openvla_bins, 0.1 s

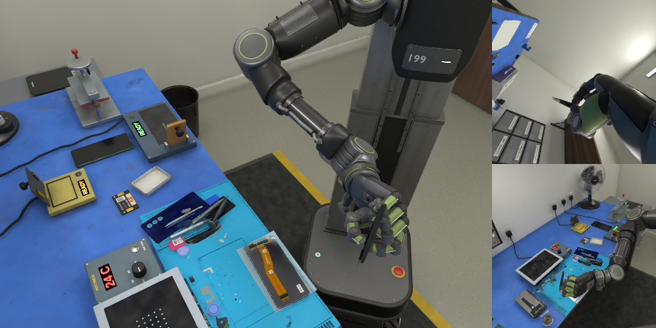R 175 123 574, -61 52 -59, 77 23 -60, 0, tips 17 42 97, 23 56 96, 7 50 61, -12 48 55, -26 45 51. Camera 1502, -1 -73 -69

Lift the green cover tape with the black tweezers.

121 128 133 129 139 135 0 128 128 128 128 128 128 128 128 128 128 128 128 128 128 128
